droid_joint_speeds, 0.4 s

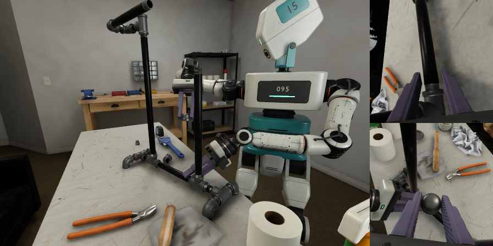R joints 52 102 -27 131 -82 64 21, 426 -345 267, 64 18 -75, 28 -96 0, 35. L joints 57 -11 -81 73 -153 44 -32, 485 -309 37, 45 -69 -56, -62 22 -76, 37. Torso joints 251. Camera 1054 -62 424, -88 -40 -26, -41 91 -2

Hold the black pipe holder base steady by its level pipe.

[0.89, -1.30, 0.19, -0.46, -0.29, 1.51, 0.19, 0.80, -0.01, -0.05, -0.01, -0.10, -0.01, -0.07, -0.01, 0.97, 0.004]
